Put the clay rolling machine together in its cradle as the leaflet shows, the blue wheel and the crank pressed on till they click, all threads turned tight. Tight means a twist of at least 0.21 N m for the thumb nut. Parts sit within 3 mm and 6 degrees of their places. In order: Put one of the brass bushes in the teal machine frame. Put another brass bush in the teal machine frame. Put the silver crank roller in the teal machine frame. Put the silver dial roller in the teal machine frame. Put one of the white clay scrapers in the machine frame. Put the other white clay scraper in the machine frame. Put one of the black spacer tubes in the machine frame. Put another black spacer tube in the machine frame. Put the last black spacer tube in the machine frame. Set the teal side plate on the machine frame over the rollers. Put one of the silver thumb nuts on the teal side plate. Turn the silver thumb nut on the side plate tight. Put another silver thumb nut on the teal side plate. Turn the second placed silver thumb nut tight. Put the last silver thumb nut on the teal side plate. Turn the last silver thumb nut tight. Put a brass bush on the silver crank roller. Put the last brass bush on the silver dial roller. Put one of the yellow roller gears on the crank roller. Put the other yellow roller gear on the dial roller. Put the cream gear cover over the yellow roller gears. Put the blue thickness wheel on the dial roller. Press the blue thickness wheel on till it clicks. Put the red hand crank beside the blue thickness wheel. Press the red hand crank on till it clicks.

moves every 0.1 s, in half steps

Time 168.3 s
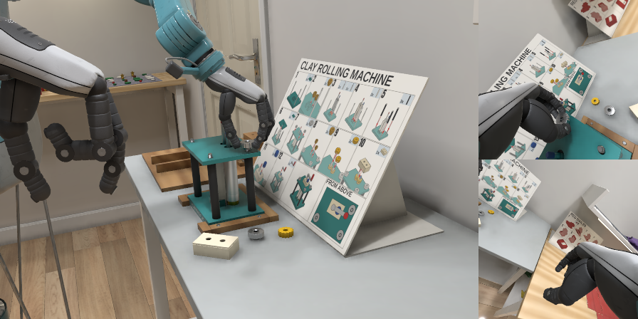C518 R461536347500600500600500506024t515519625i515574625m506543574e375505311 L498563472500600501402500519020t516471624i524436625m506436625e454488540

L498502501498598501500e473468542
L498502501498590501500
L498502501498576501500
L498500501498558501500e511450483
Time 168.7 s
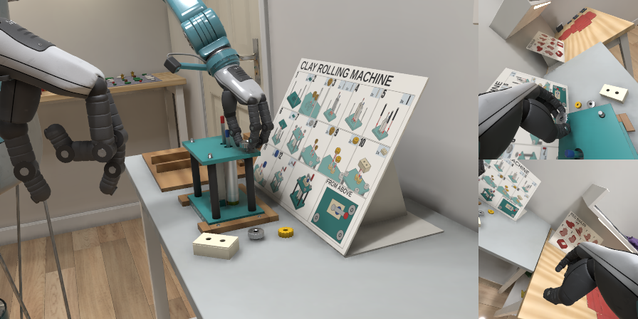C518 R461536347500600500600500506024t515519625i515574625m506543574e375505311 L498563472500600500428500569020t516471624i524436625m506436625e450480546

L498500501500544500500e516458475
L501500502502540499500t501484495m500508497e509488486
L501500502502540499500
L501500502500542500500e492548514
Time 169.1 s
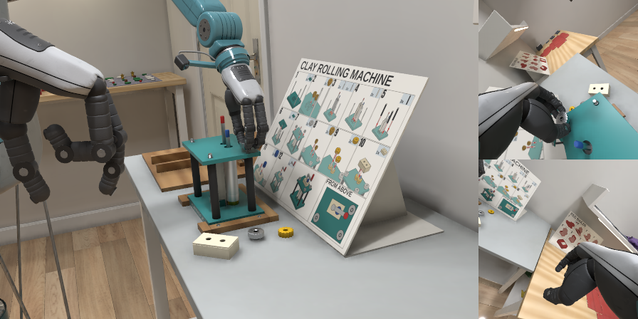C518 R461536347500600500600500506024t515519625i515574625m506543574e375505311 L498563472500600500456500590020t516471624i524436625m506436625e452477543

L500502500500554500500e495570508
L501500502500566500500e499574496
L501500502500576500500
L501502502500590500500
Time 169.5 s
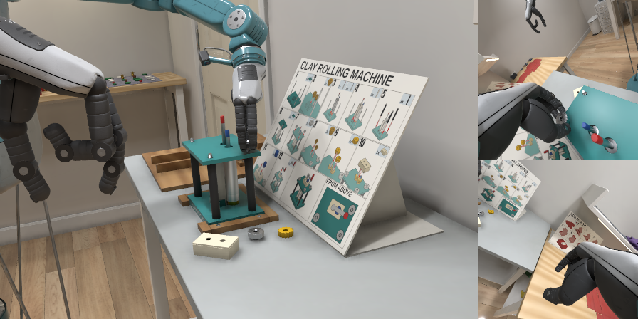C518 R461536347500600500600500506024t515519625i515574625m506543574e375505311 L498563472500600500505500600020t516471624i524435625m506436625e452491542

L501502502500602500500
L500500500500608500500
L500500500501610497500
L500502500501610497500e537502379
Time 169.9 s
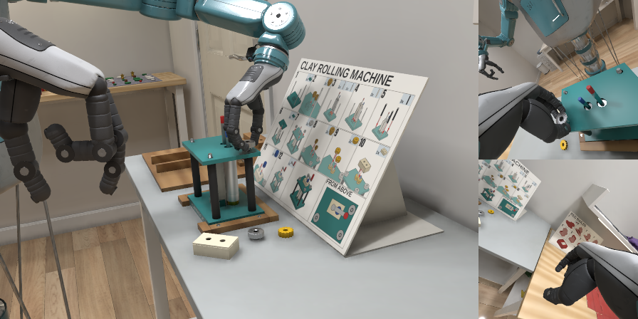C518 R461536347500600500600500506024t515519625i515574625m506543574e375505311 L498563472500600499568501573020t516471624i524436625m506436625e460496523

L500500500502602499500
L501500502503564501500
L501500502t500484495
L501500502502504499500
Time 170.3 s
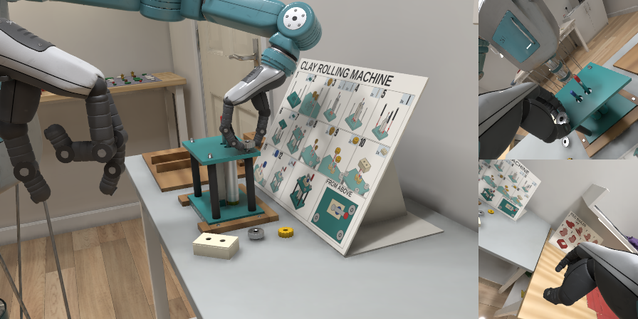C518 R461536347500600500600500506024t515519625i515574625m506543574e375504311 L498563472499600499595501533020t516471624i524436625m506436625e463496506

hold
hold
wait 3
L501500504
hold
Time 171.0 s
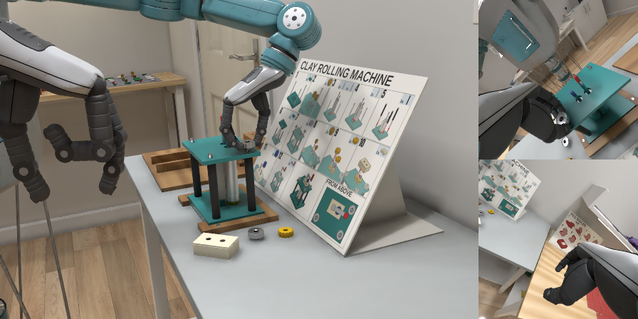C518 R461536347500600500600500506024t515519625i515574625m506543574e375504311 L498563472499600500595501532020t516471624i524436625m506436625e464496506

hold
L503498501t501488497i499507498m500506498
L503496501501492497500t500496499i500503499m500502499
L501498504501456497500t500501500i500499500m500499500e496488555
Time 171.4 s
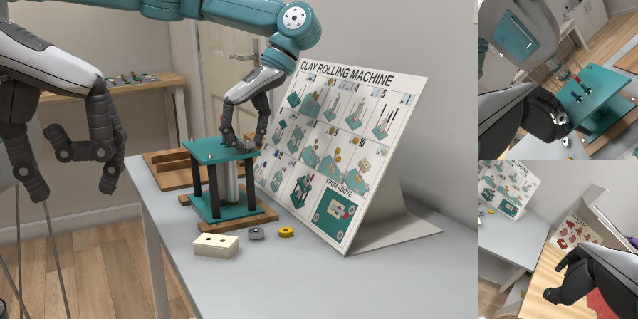C518 R461536347500600500600500506024t515519625i515574625m506543574e375504311 L498563472499600500594501533020t515471624i524436625m507435625e463496507

L501498504500416500500t500501500
L501498502498396501500t501502500i499499500m500499500
L501498502500392500500t501503500i499498500m500499500e462488618
L500498500500390500500t500505500i500495500m500497499
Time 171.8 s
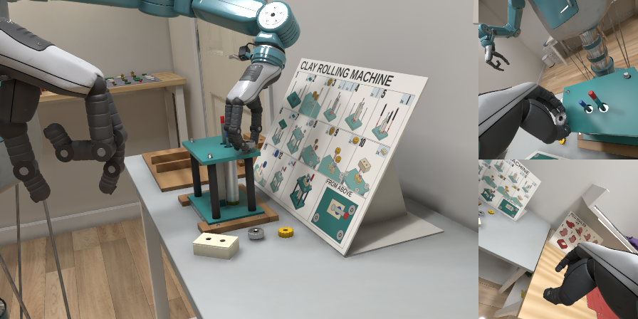C518 R461536347500600500600500506024t515519625i515574625m506543574e375505311 L498563473500600501559499581025t515472624i524433626m507432626e458494529

L502498499497392499500m500497499
L500498500497406499500e462472568
L498498501497420499500e476458544
L499500498497428499500t500501501
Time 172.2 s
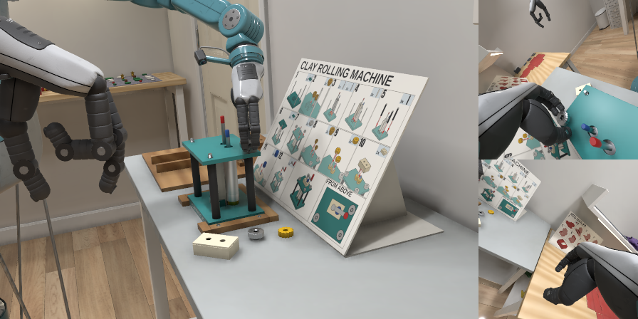C518 R461535347500600500600500506024t515519625i515574625m506543574e375504311 L498563473500600501483499598033t515477624i524429626m507428625e451487544

L499500498498438501500
L497498499498448501500e502454499
L497500499498454501500
L497500499498454501500
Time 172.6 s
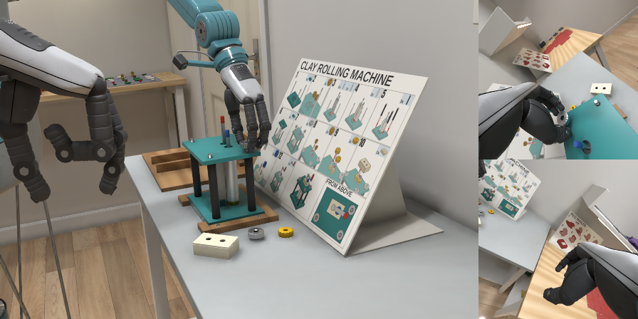C518 R461536347500600500600500506024t515519625i515574625m506543574e375505311 L498563473500600500445500583034t515478625i524429626m507428625e451479545

L497500499501450502500
L500500500501438502500
L503500501500426500500e501532497
L504498499499414498500
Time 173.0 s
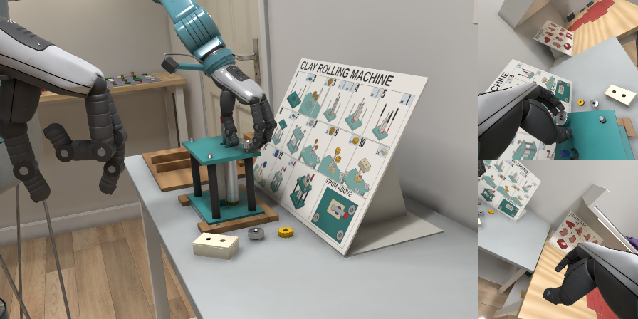C518 R461536347500600500600500506024t515519625i515574625m506543574e375505311 L498563473499600500418499557034t515478625i524429626m507428625e450484546

L503498497501404497500
L501500497502396499500e536528439
L502500499500392500500
L502502499500392500500e539522417
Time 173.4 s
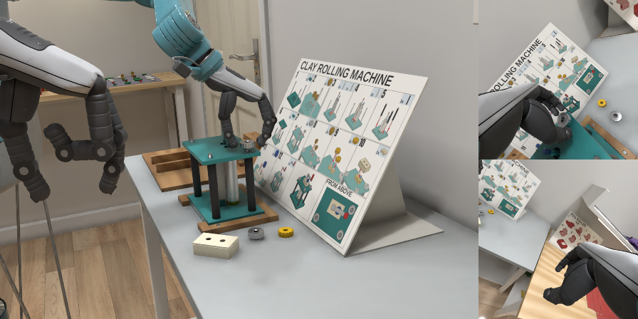C518 R461536347500600500600500506024t515519625i515574625m506543574e375504311 L498562472500600500401500489034t515478625i524429626m507428625e456490535

L499504498502392499500
L499502498502392499500
L499504498501392502500e518530418
L497504499501416502500
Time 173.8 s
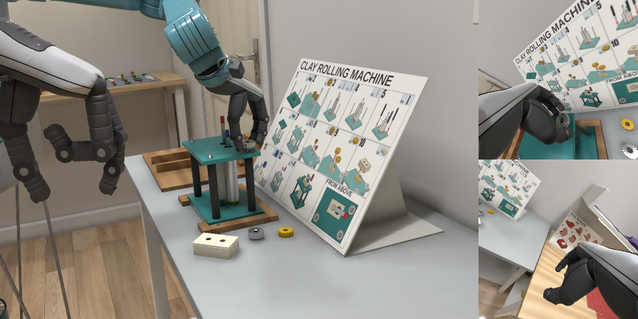C518 R461536347500600500600500506024t515519625i515574625m506543574e375504311 L498563472500600500448500415034t515478625i524429626m507428625e462496517

L497502499503460501500
L498500501500490500500
L501500502
hold
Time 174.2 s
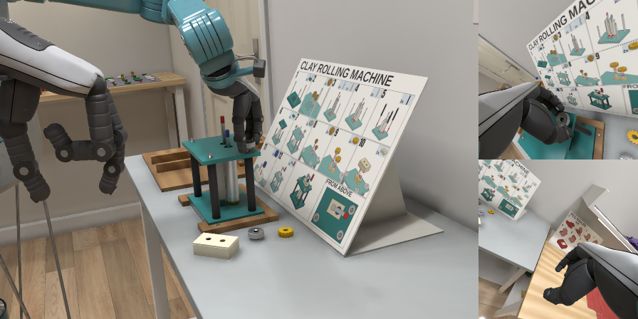C518 R461536347500600500600500506024t515519625i515574625m506543574e375504311 L498563472500600500464500407034t515478625i524429626m507428625e462498513

Lt500494500i500506500m500504501
hold
L500500500500502500500t500494500i500506500m500505500
L500500500500504500500t500499500i500506500m500506500
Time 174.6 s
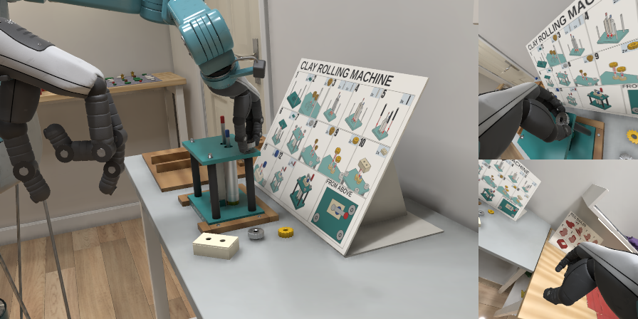C518 R461536347500600500600500506024t515519625i515574625m506543574e375504311 L498563472500600500464500407025t515473625i524434626m507432626e462498513

L500500500500508500500i500506500m500506500
L500500500500516500500i500501500m500503500
L500500500500540500500t501490497i499503498m500502498
L500502500500572500500t501482495i499506497m499505497e493476550
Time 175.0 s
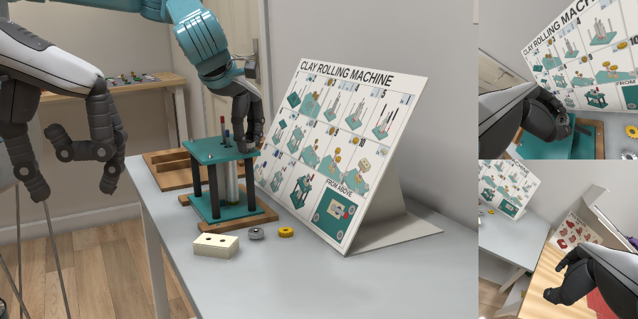C518 R461536347500600500600500506024t515519625i515574625m506543574e375504311 L498563472500600500454500411023t515474625i524436626m507436626e462497516

L500500500500594500500t501481495i499508498m499506497
L499500503500600500500t501482495i498509498m500507497
L499500503500602500500t501481494i498510497m500508497e471472580
L501500502500602500500
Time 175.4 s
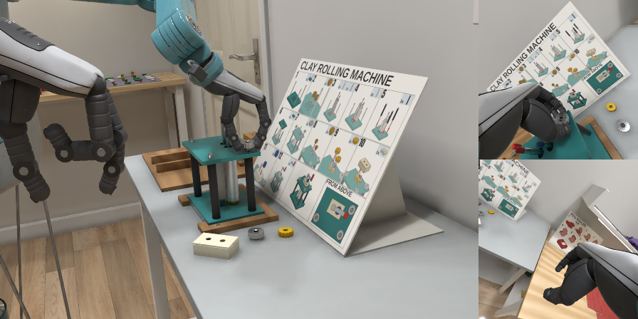C518 R461536347500600500600500506024t515519625i515574625m506543574e375504311 L498563472500600500408500460020t516471624i524436626m506436625e458491532

L501500502498602501500
L500500504498602501500t500481494e464470563
L500500504500596500500
L499500503500586500500
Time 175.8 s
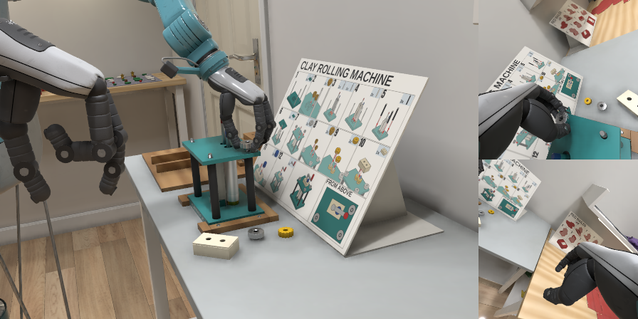C518 R461536347500600500600500506024t515519625i515574625m506543574e375505311 L498563472500600501409500542020t516471624i524436626m506436625e451485544

L501500502498576501500
L501500504498548501500
L503498503500518500500
L503500503500504500500
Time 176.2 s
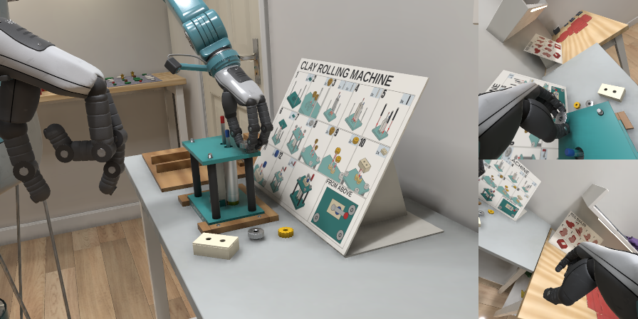C518 R461536347500600500600500506024t515519625i515574625m506543574e375505311 L498563472500600500431500572020t515470624i524436626m506435625e450480545

hold
hold
L503496501t501486496i498509497m500507497
L501496502501492502500t500495499i499503499m500503499
